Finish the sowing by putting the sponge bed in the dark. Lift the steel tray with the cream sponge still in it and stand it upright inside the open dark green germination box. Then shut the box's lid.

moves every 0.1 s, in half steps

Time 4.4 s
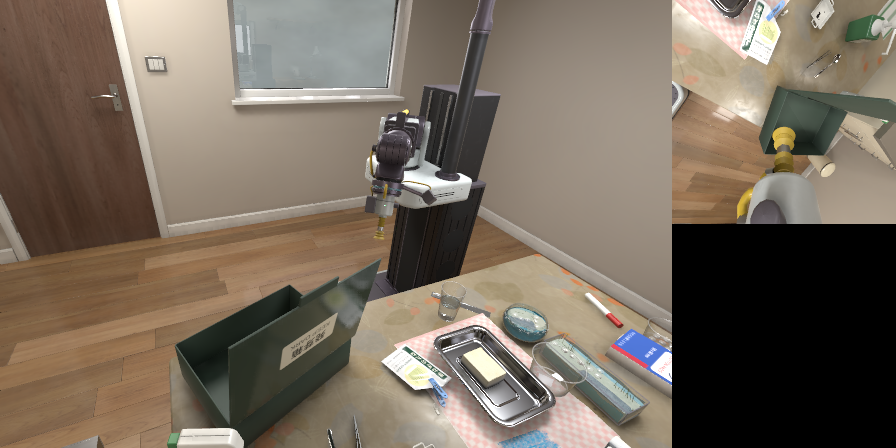C529 R530597408490592463486462409040e540556450

R584554462499490498500
R585554460499492498500
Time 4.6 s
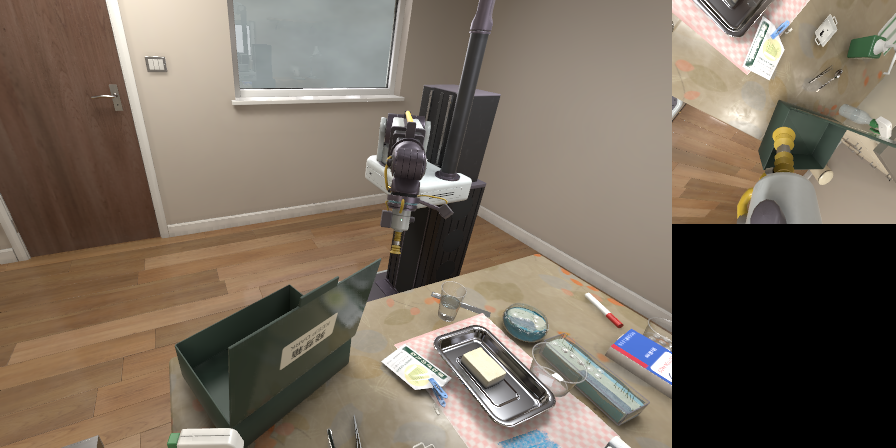C529 R541605403493592462490462408040e547561447

R582554461499492496500
R582556461499490496500
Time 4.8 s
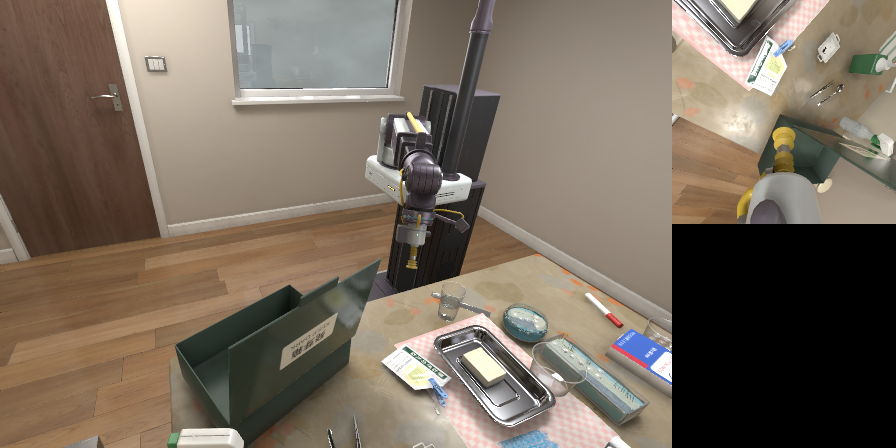C529 R550611398495592462492462408040e554566443

R582556461500490498500
R582558461500492498500
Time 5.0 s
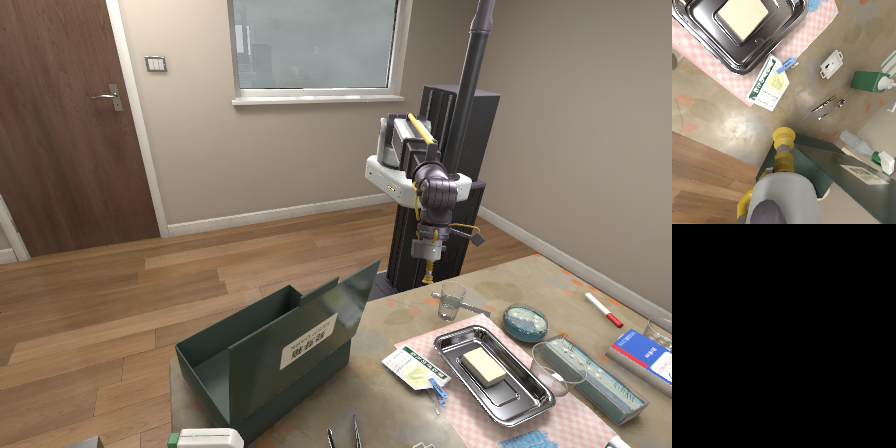C529 R559617394497592462495462408040e560571438

R580560463501492496500
R580560463501492496500
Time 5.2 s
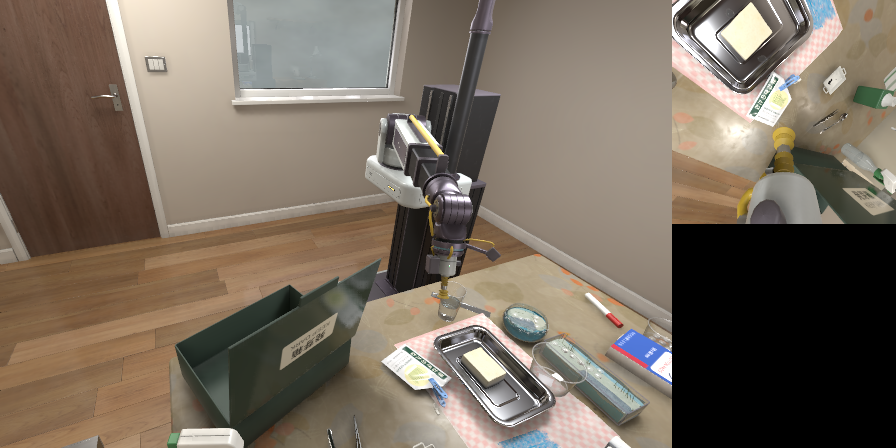C529 R568624390499593462497462407040e567577434

R580560461500492498500
R580560463502492499500
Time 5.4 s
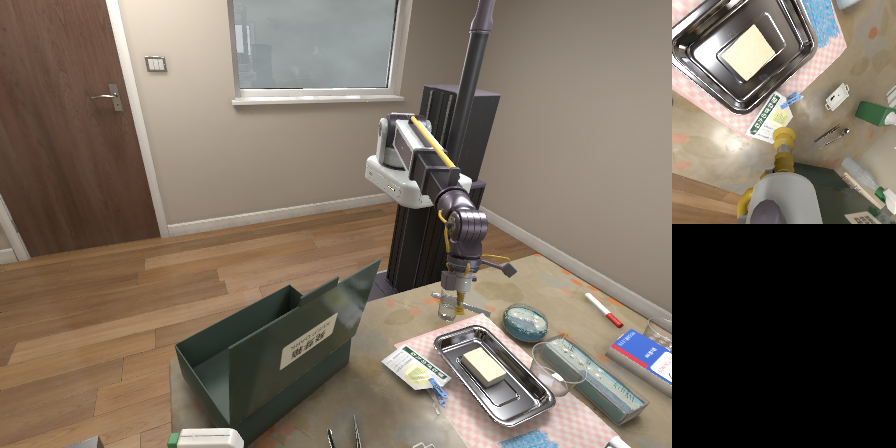C529 R577631385501593462500462407040e574583429

R580560463502492499500
R575560464500492498500
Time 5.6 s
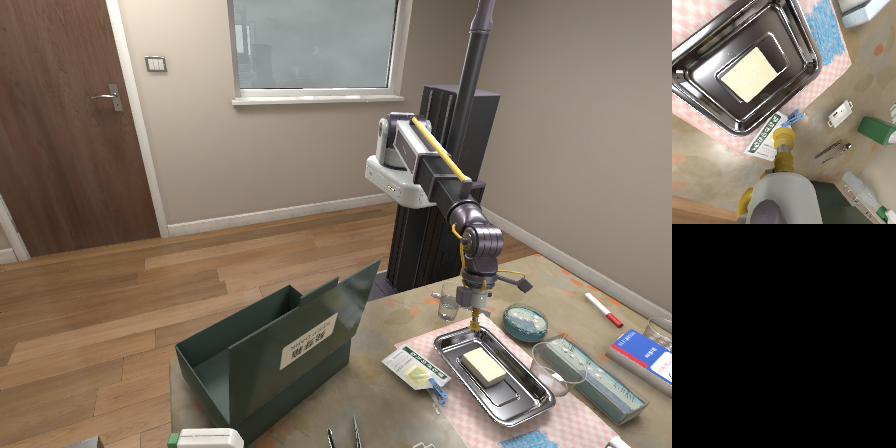C529 R586637381502593463503463407040e581588424

R571554466500492498500
R559544472500494498500
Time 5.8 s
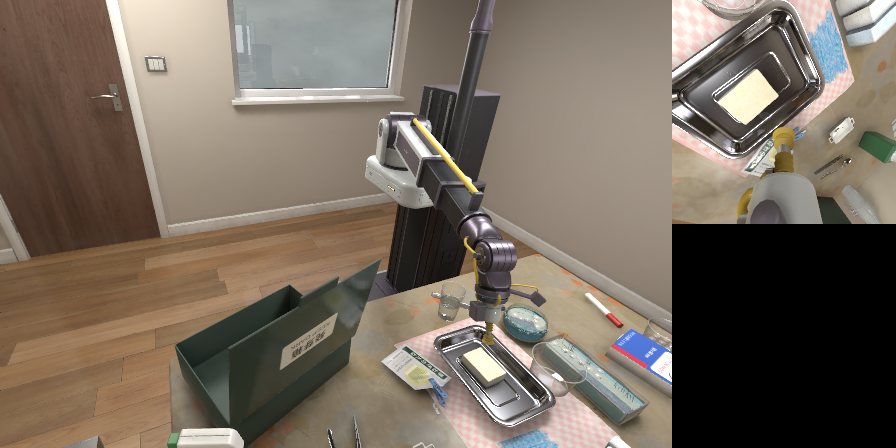C529 R593643377504593464505464407040e587594420

R545534478500494498500
R528520489
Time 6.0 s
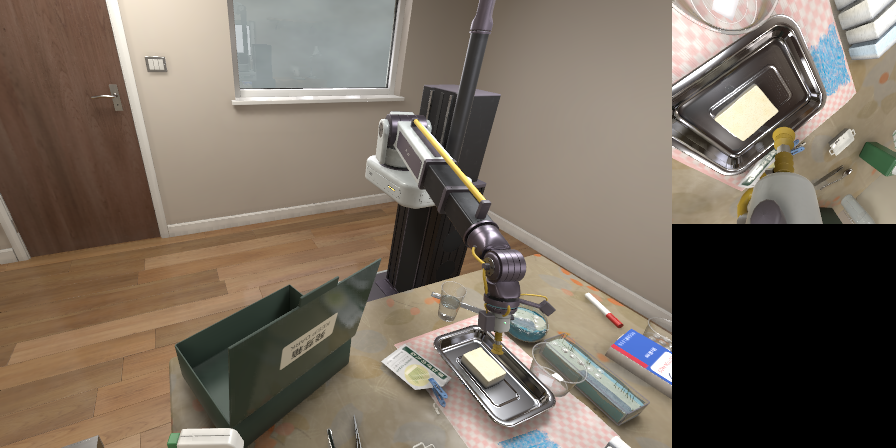C529 R597646375505593464507464407040e591597417

R511506497
hold
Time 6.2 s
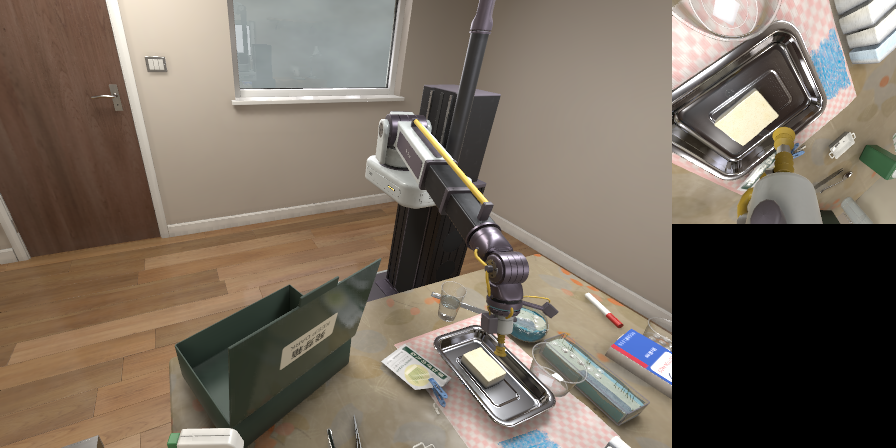C529 R598647375505593464507464407040e592598417

hold
R500502500502500499500
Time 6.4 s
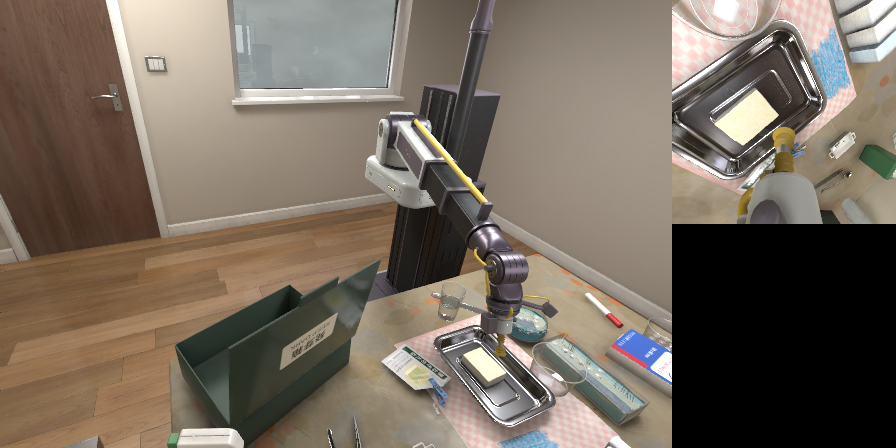C529 R598647375505593464506464407040e592598417

R503512495510500501500
R507522487520500503500
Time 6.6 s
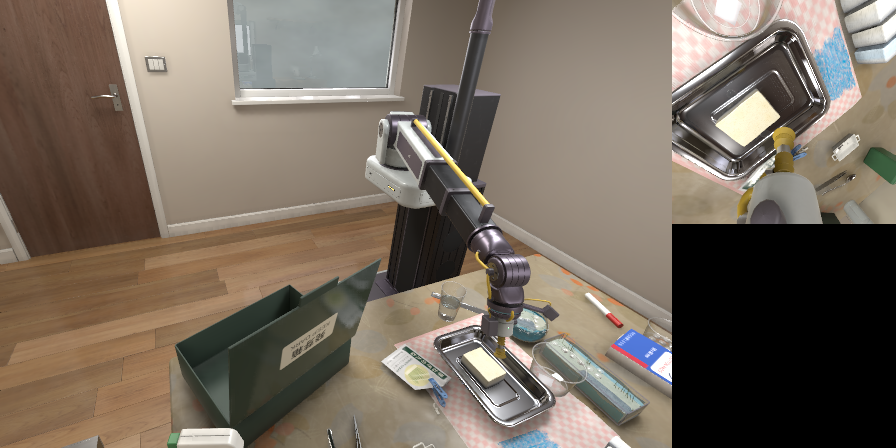C529 R599649374505595469507469405040e592599415

R513532483528500505500
R515540481531500506500
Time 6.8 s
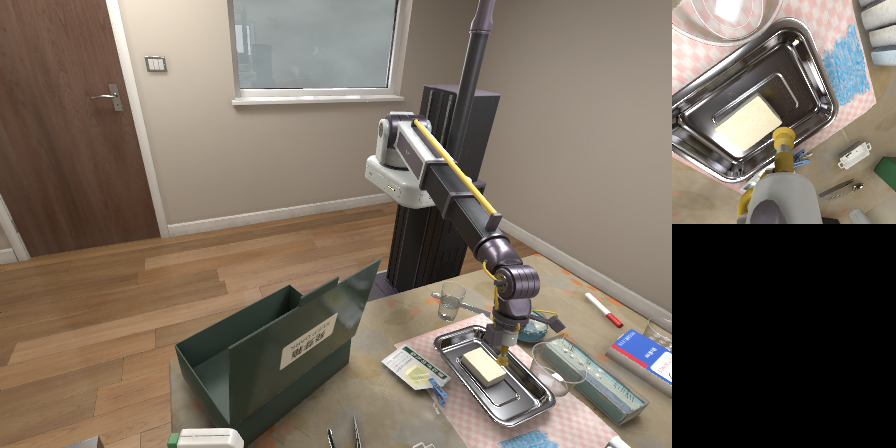C529 R600652372503598480507479402040e594600408

R518544480533500507500
R515546481534500505460
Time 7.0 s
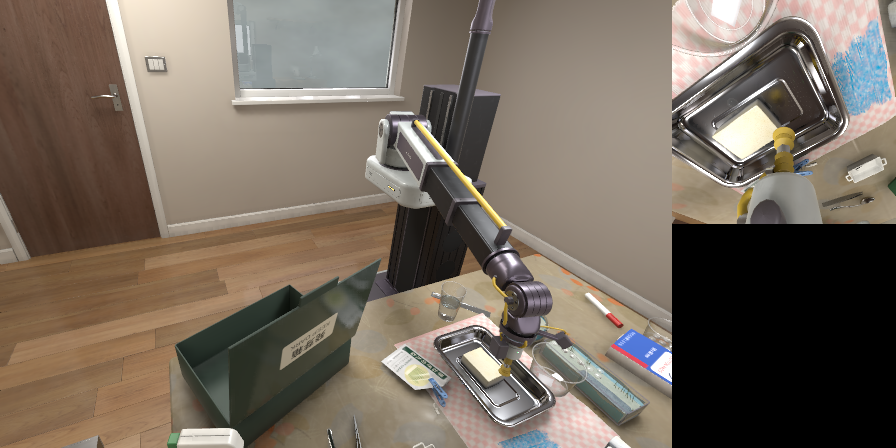C529 R602658370501600492507492401040e597604400

R509554488522500504500
R505560495510500502500
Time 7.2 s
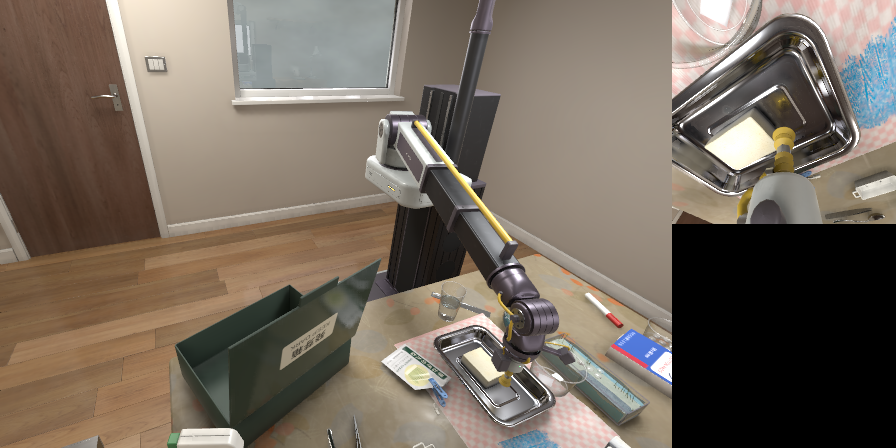C529 R603664369500600499507499400000e598609394

R502552500
R500538500
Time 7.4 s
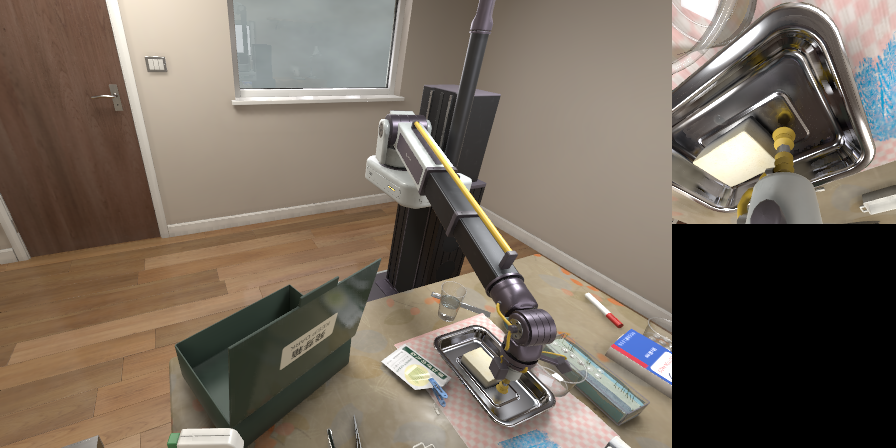C529 R603668369500600500507500400000e599614393

R500528500
R500520500
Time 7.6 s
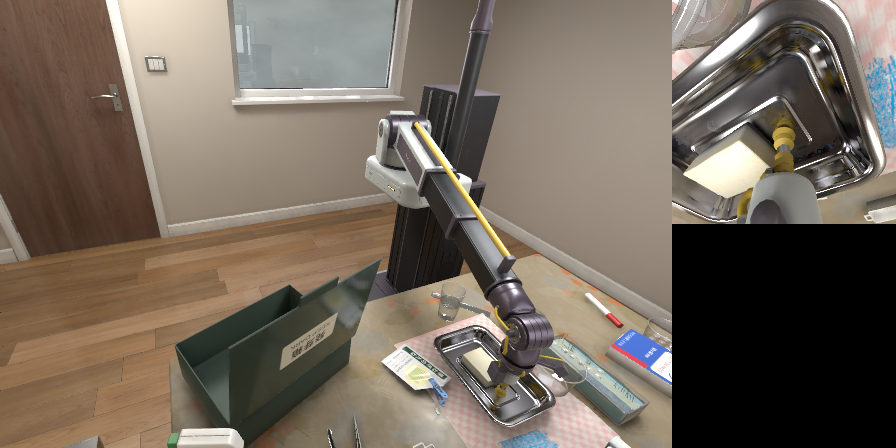C529 R603672369500600500507500400000e599617393

R498500500
R496480501
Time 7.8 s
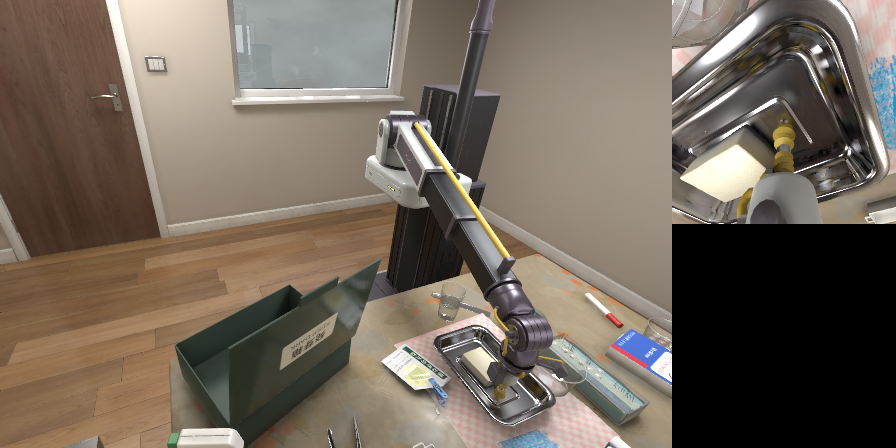C529 R603672369500600500507500400000e599618393

R493464502
R489448501
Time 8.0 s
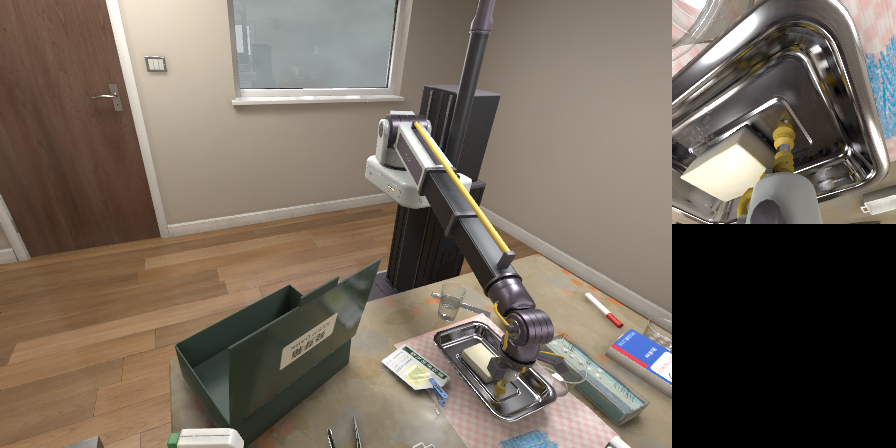C529 R602667369500600500507500400000e598615393

R485434500
R483424502
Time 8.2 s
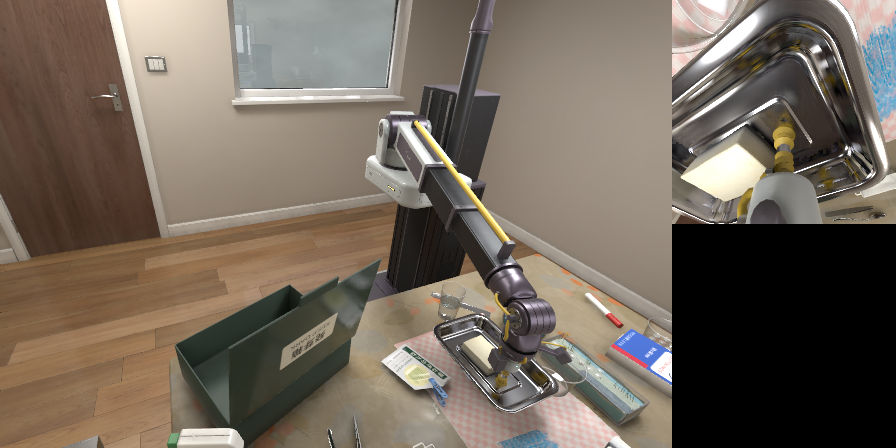C529 R600660369500600500507500400000e597609393

R481416503
R479414501
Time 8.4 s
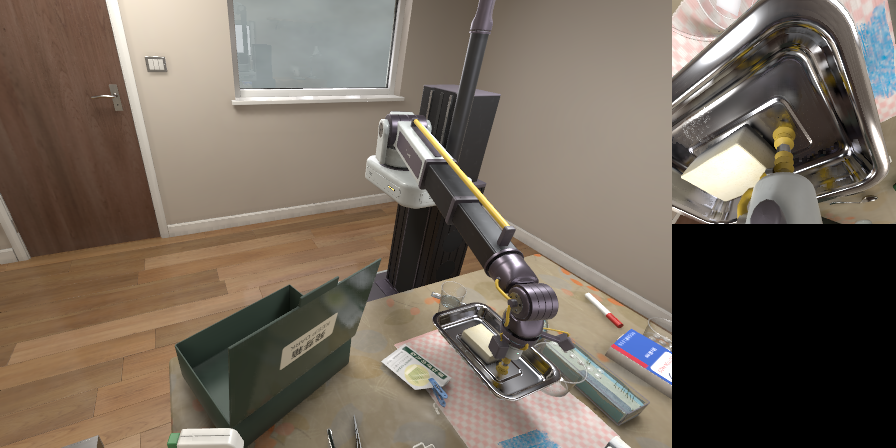C529 R598650369500600500507500400000e595601394

R481422501
R485436502
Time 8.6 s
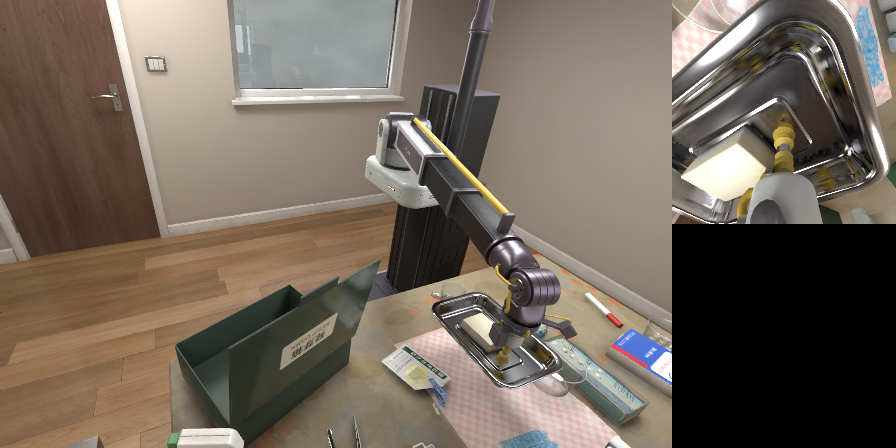C529 R596642369500600500507500400000e593593394

R494462500
R498488500
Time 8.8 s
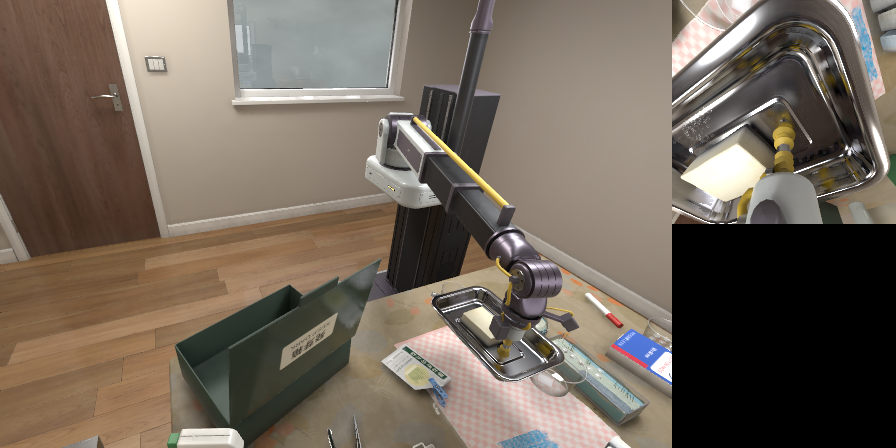C529 R595639369500600500507500400000e592589394

hold
hold
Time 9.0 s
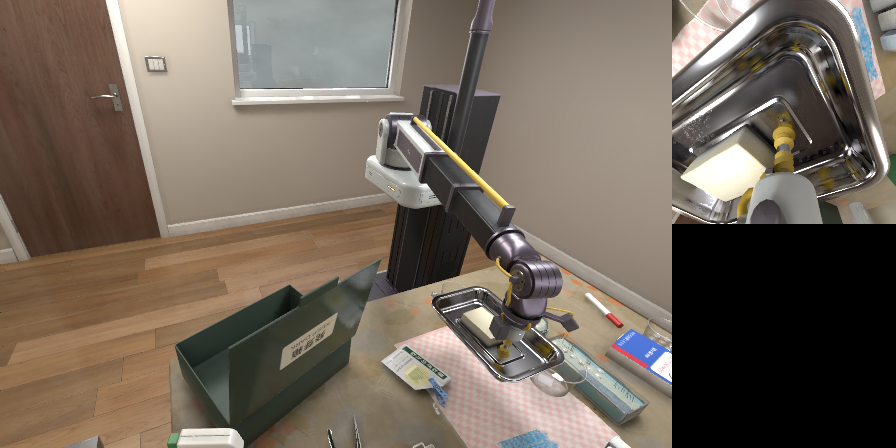C529 R595640369500600500507500400000e592589394

R477498517500508500500
R452498535502516500500
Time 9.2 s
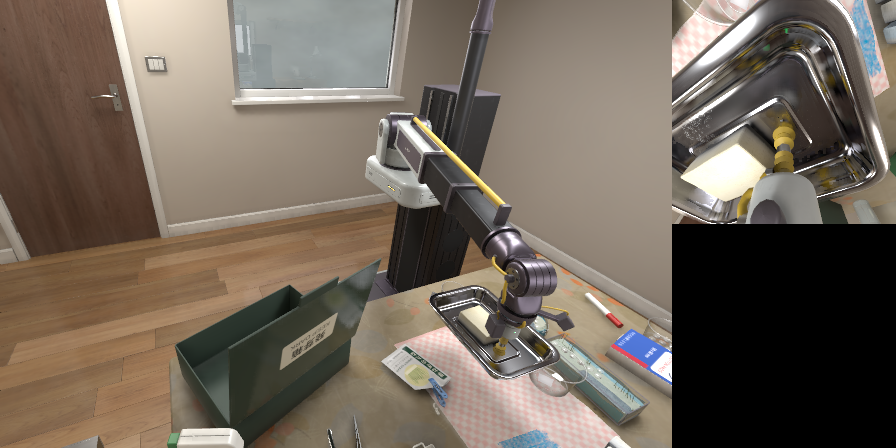C529 R592640372500600500503500400000e590589396

R429496552502524499500
R419496560500528500500
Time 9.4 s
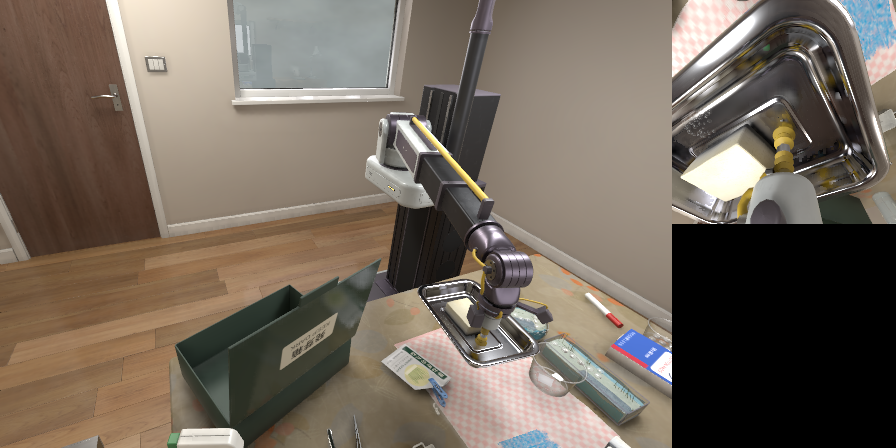C529 R586639376500600500496500400000e584589401

R415498565500528500500
R413498566502528500500
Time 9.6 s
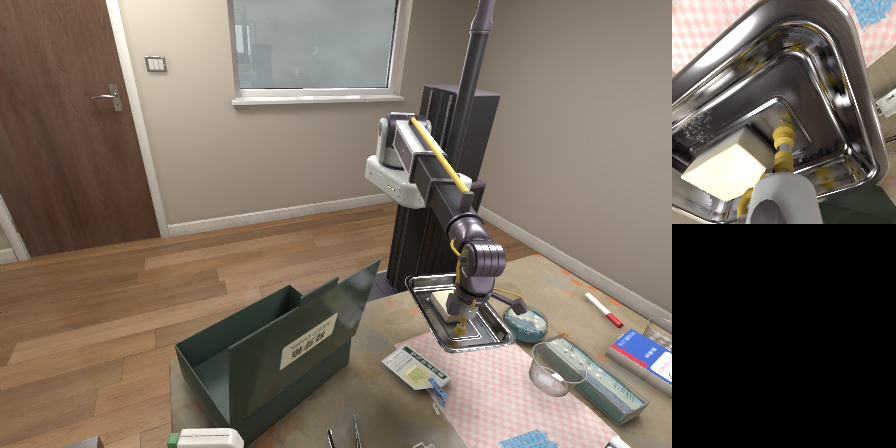C529 R575639385501600500483500401000e576589408

R411498564502528500500
R411496564501526502500
